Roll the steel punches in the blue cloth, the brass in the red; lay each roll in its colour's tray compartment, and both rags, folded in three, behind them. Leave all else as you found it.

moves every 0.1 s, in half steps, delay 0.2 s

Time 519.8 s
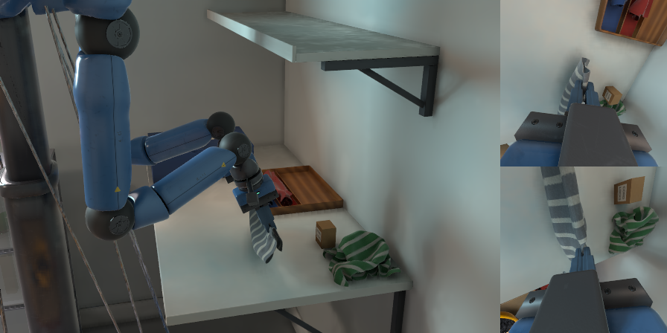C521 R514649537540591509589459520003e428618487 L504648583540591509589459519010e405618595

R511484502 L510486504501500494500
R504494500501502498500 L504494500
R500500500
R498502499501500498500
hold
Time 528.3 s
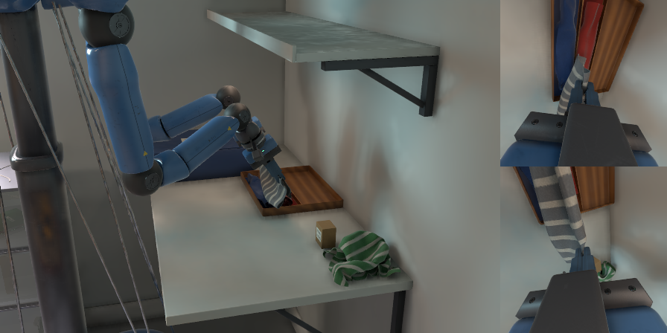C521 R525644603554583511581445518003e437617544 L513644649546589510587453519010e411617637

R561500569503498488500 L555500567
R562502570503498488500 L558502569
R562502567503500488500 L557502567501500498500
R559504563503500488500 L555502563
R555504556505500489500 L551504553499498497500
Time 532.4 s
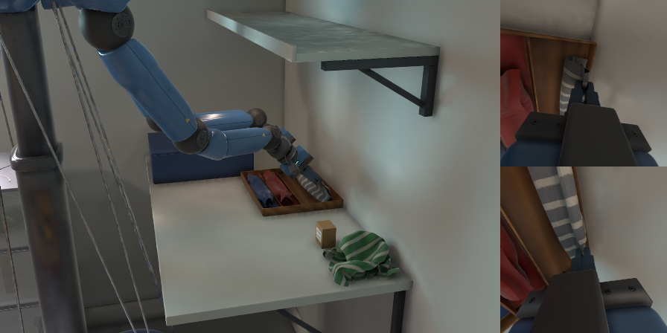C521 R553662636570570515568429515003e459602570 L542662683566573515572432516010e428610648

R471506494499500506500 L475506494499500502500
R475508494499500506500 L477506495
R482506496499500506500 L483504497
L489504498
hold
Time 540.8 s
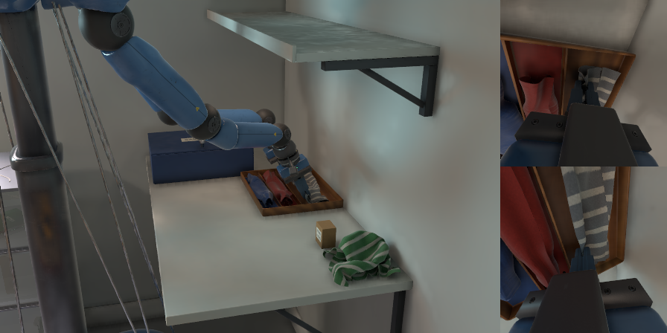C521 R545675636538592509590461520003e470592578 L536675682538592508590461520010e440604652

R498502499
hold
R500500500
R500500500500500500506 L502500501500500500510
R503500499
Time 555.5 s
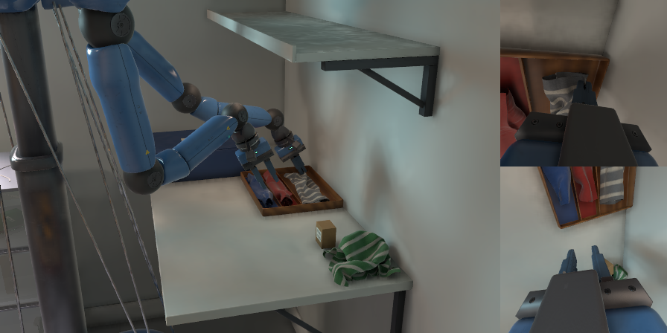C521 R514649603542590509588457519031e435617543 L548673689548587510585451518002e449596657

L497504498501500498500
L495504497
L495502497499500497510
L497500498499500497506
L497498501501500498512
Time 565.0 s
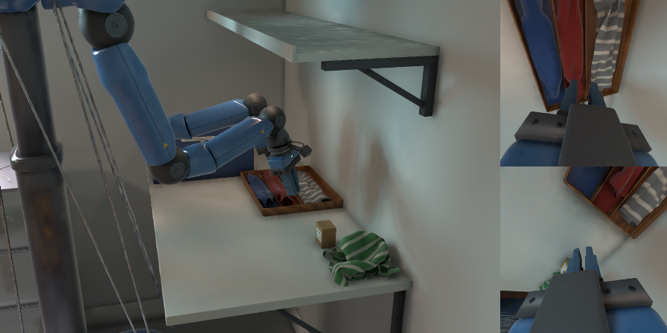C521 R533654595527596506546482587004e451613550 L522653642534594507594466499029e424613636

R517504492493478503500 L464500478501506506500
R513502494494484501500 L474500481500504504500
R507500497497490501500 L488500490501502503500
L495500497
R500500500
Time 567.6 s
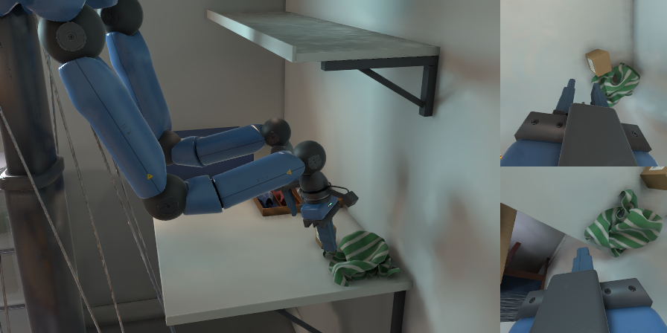C521 R546657515522598500550489586000e456611496 L534653562531595499590470469033e441615587

R520538491498478518500
R519540488499478516500
R516540489499482516500
R513538494499486513500
R511536502499492509500
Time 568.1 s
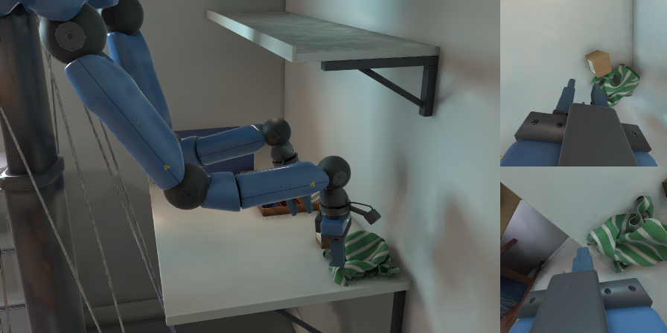C521 R552668513505600501534497594000e469604497 L534654563531595498590470469033e441615588

R509536508499496506500
R508534510500496504500
R506528506
R503522502
R503518502500500500500
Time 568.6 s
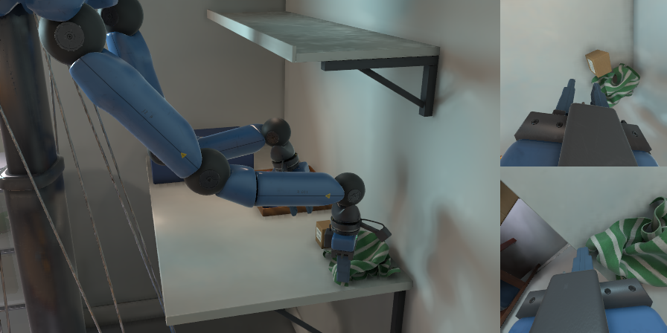C521 R554677514500600501530499595000e477598498 L534654563531595498590470469033e441615588

R501514503
R501508503
R501504503
R497504501500502500500
R496504500500506500500
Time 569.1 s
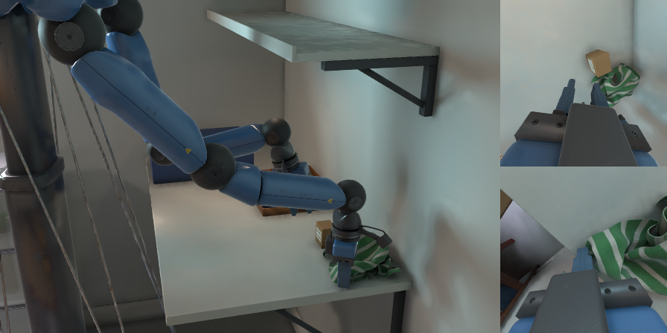C521 R554679515500600501531499595000e480596499 L534653563531595498590470469033e441615587

R489504498499514502500
R483504497499522502500
R479504496500530500500
R475504494500534500500
R473504495499536502500
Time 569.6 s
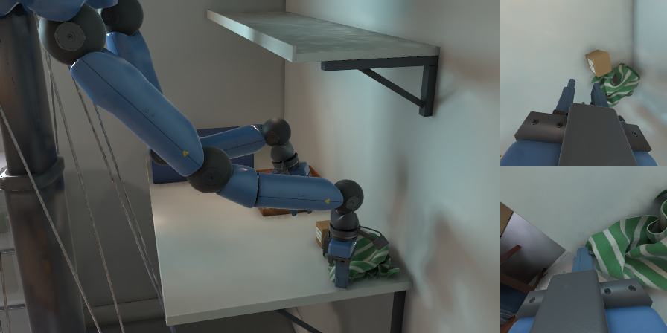C521 R552679514501600501545499589000e476599498 L534654563531595498590470469033e441615587

R474504496499536502500
R474504496500536500500
R473504495500534500500
R468504494501534503500
R465504495501534503500
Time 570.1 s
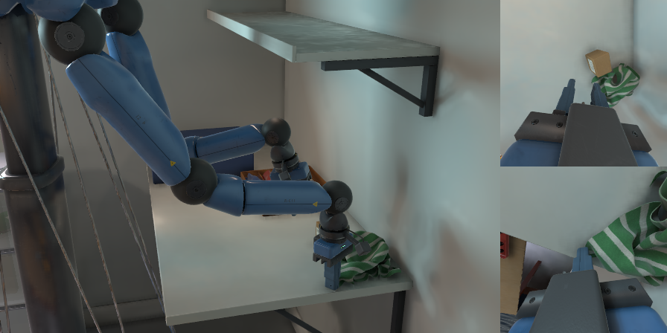C521 R546679513501600500572499570000e468604497 L534654563531595498590470469033e441615587

R464504497499534502500
R463504498499534502500
R461504499500534500500
R461504499500532500500
R463504498501530503500
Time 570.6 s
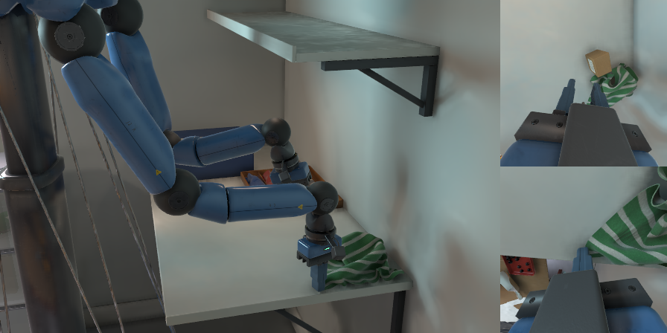C521 R537679512501600500590499544000e459610495 L534654563531595498590470469033e441615587

R468504499501526503500
R474504500499522502500
R478504501499518502500
R487504499
hold
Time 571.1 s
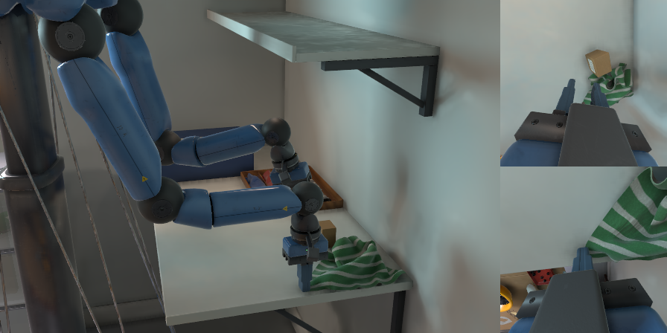C521 R529679512501600500597499523000e452613494 L534653563531595498590470469033e441615587

hold
hold
hold
R496498500
R496494500500500500500
R498488499
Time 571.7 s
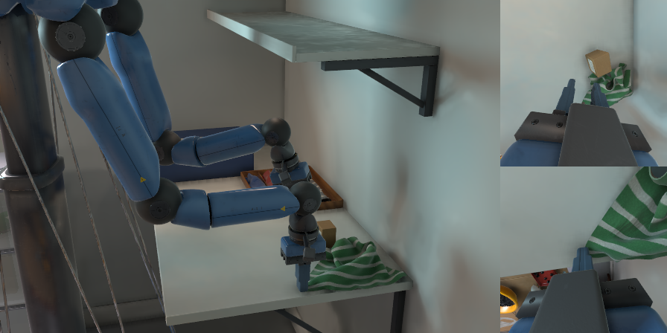C521 R529679512500600500598500522000e451613494 L534654563531595498590470469033e441615587

R500486500500500500510
R502488501500500500509
R503490502501500498516
R505490503
R508492503500500500524
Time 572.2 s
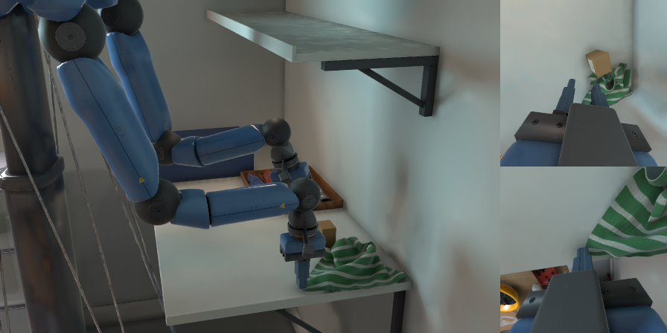C521 R529676512501600500598499522000e451613494 L534653563531595498590470469033e441615587

R510494504
R508496503500500500517
R506496501
R504496500
R502496501
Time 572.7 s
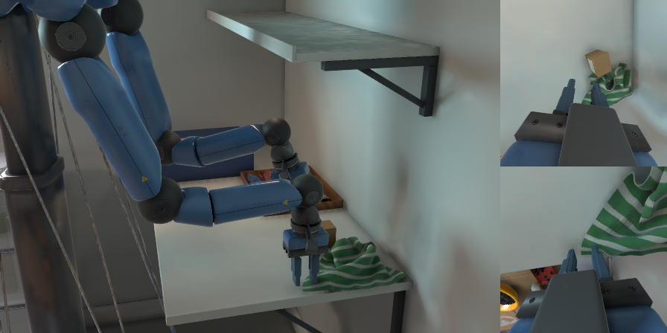C521 R531675513501600501598499522031e453612495 L534654563531595498590470469033e441615587

hold
hold
hold
hold
R502506501500508500500
R503510499500516500500
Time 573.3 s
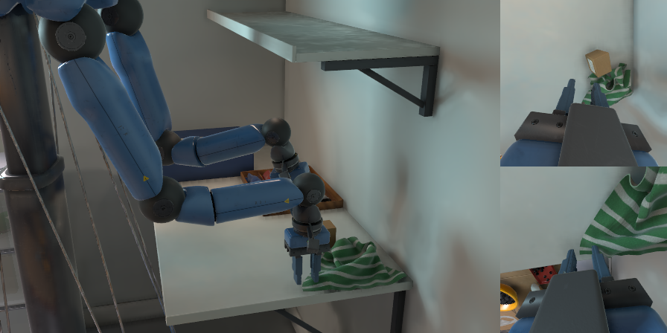C521 R531674513501600501598499521031e453612495 L534654563531595498590470469033e441615587

R503512499500520500500
R503514499500522500500
R502514501500520500500
R502512501500514500500
R500510500500508500500
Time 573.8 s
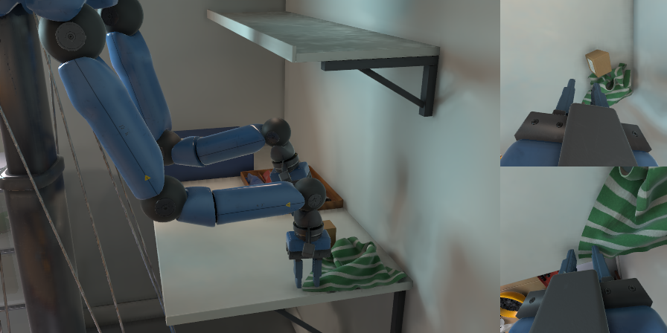C521 R532678513501600501600499504031e454612495 L534654563531595498590470469033e441615587

R500508500
R500506500
R500506500500500500495
R503506499
R506506499500498500490
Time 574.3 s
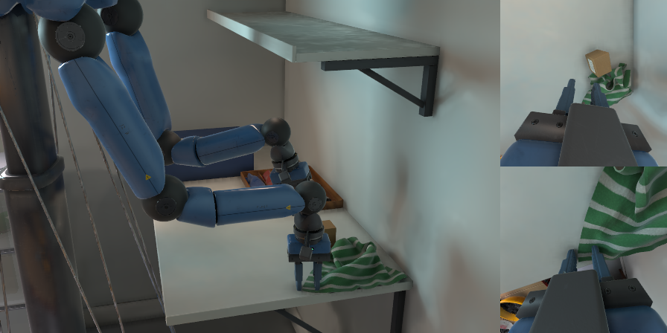C521 R533679513501600500600499500031e454611495 L534653563531595498590470469033e441615587

R507506500
R504506500502500501492
R506506499
R506506499499500502495
R507506500
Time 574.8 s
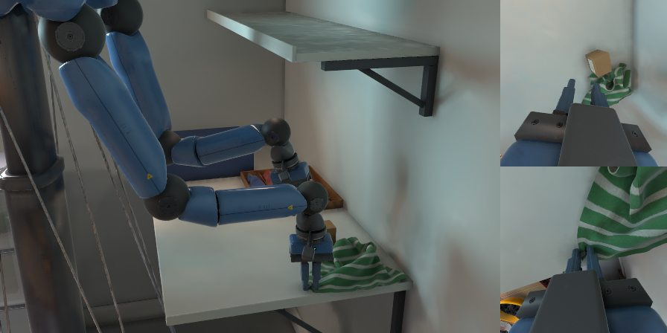C521 R535679513502600501600498500009e456611495 L534653563531595498590470469033e441615587

R506506499500500500497
R506506499
R506506499502500501504
R504506500501498503495
hold
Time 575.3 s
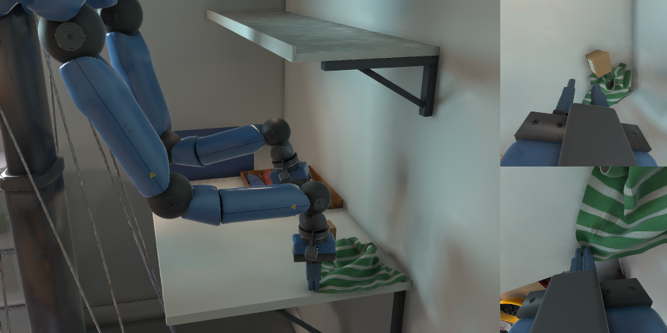C521 R536679513502600501600498500003e458610495 L534653563531595498590470469033e441615587

R500506500500500500500
hold
hold
hold
hold
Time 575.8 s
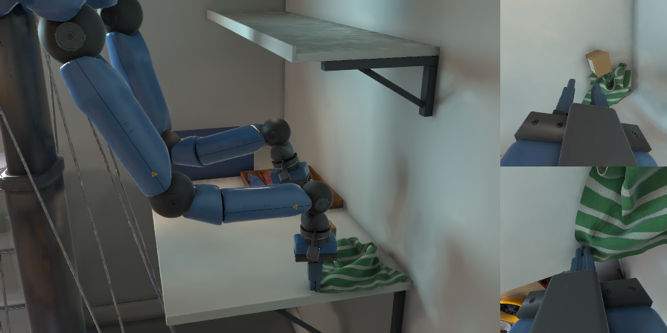C521 R537679513502600501600498500002e458610496 L534653563531595498590470469033e441615587

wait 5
R494500499
R489494498499502502500 L500500500502502501500
R489488498499504502500 L500500500502502504500
R487484499501506503500 L500500500502502504500
R479486496501506503500 L500500500501504503500
R473490495500506504500 L498500499501504503500
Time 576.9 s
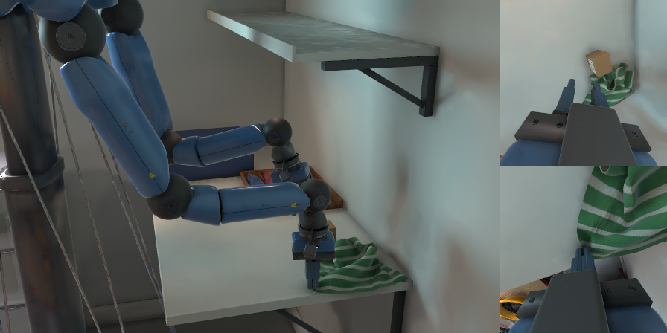C521 R534677513500600500600500497002e456611495 L534654563529596499590472468033e443614587

R467490496499508506500 L498500499502504504500
R458490495499510506500 L498502499502504504500
R452492494499510506500 L498502499502504504500
R449494491499510506500 L498500496502504504500
R448494493499510506500 L497502493502504504500
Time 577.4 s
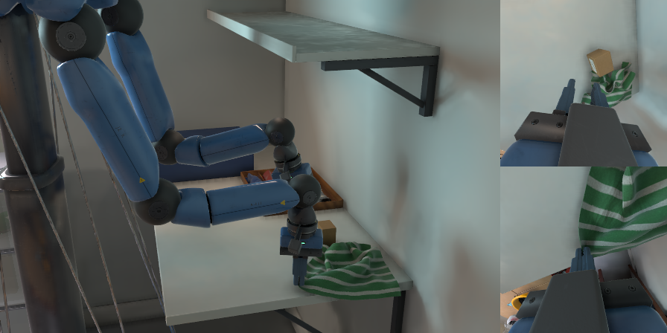C521 R524674512496600500599504489002e449614494 L534654563526597500590476464033e444614587

R445494494497510505500 L495502492502504504500
R448496493498510503500 L493502489502504504500
R451498495499510502500 L492504486502504504500
R453500496499508502500 L492506486502504504500
R453500496499508502500 L491504485502504504500
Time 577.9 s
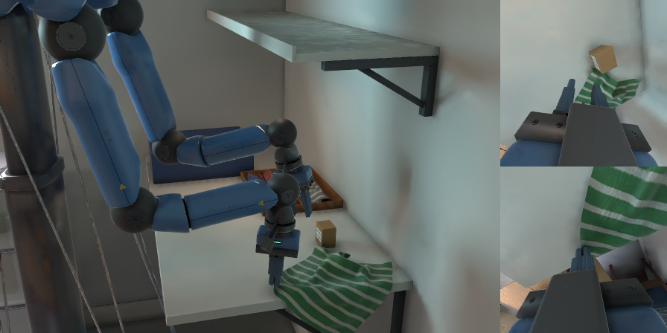C521 R510673510493600499598507480002e437617491 L533655560522597501589480460033e445613585

R450500497499510502500 L489504484502504504500
R449500499500510500500 L491504485502502504500
R448500500500510500500 L491504485502502504500
R448500500499510502500 L490504482502504504500
R451500500499510502500 L492504483501504503500
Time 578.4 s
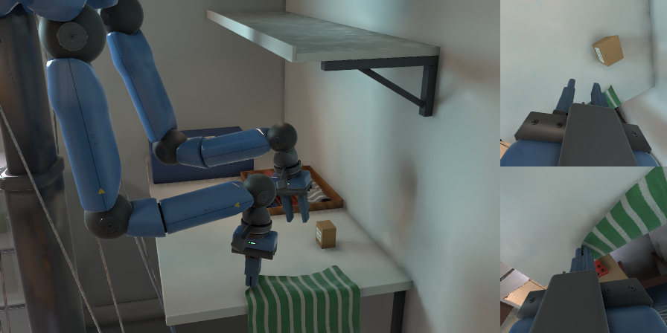C521 R495673509492600498595507471002e424618488 L530656555518598503589485456033e446613584

R455500500500510500500 L492504486501502503500
R458500502500508500500 L493504489501502503500
R461500502500508500500 L493502489501502503500
R469500500500506500500 L495502490501502503500
R477500500500504500500 L495502492
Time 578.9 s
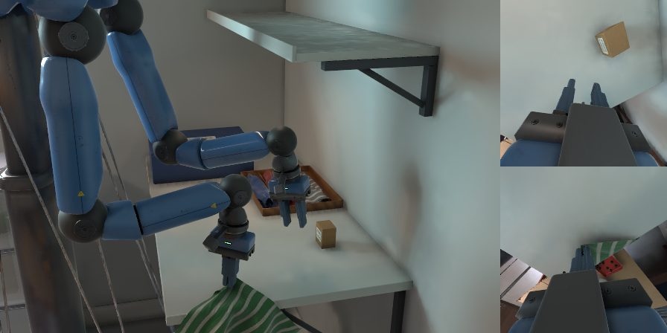C521 R484673509492600499593507463002e413618485 L528657552516599503588487454033e447613582

hold
hold
R500500500
hold
hold
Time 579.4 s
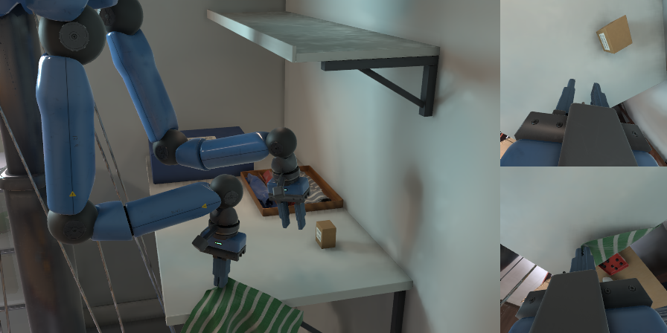C521 R481673509492600499592507462002e410618483 L528658551516599503588488454033e447613582

hold
hold
hold
hold
hold
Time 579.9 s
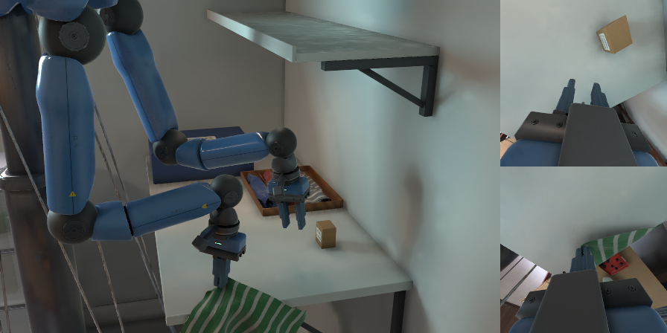C521 R481673509492600499592507462002e410618483 L528658551516599503588488454033e447613582

hold
hold
hold
hold
hold
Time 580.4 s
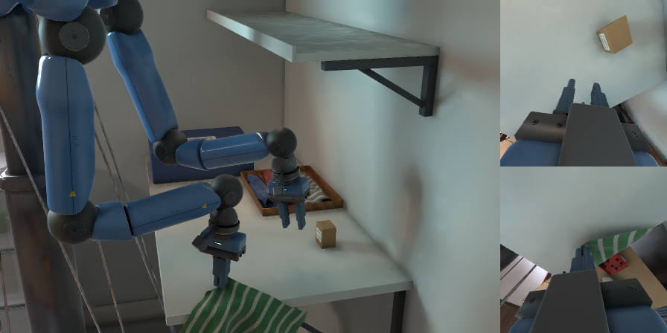C521 R481673509492600499592507462002e410618483 L528658551516599503588488454033e447613582

hold
hold
hold
hold
hold
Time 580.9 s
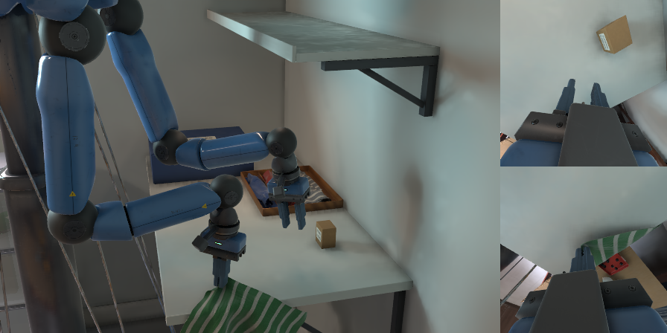C521 R481673509492600499592507462002e410618483 L528658551516599503588488454033e447613582

hold
hold
hold
hold
hold
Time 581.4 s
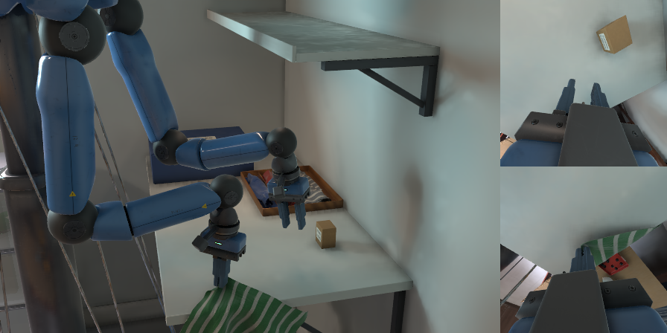C521 R481673509492600499592507462002e410618483 L528658551516599503588488454033e447613582

hold
hold
R506500509498510499500 L493498522501496498500
R515502517499522497500 L487496544499492497500
R519502522500528493500 L482494559498488496500
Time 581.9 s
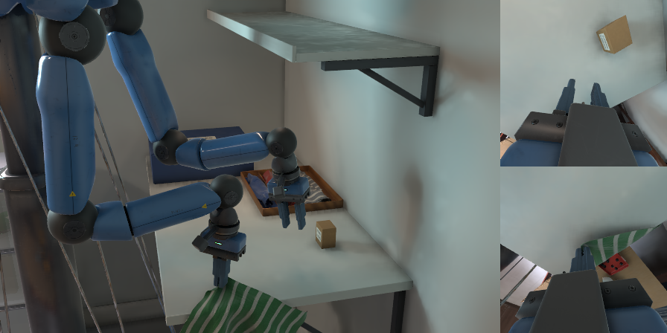C521 R482673510492600499591507459002e411618484 L527658553516599504588488455033e446613583

R522502525500530493500 L477494566499486494500
R522502528500532493500 L476492572499484494500
R524502529501534494500 L477492575499484494500
R524502529501536494500 L477494575499484494500
R521502530500536496500 L476494577499484494500
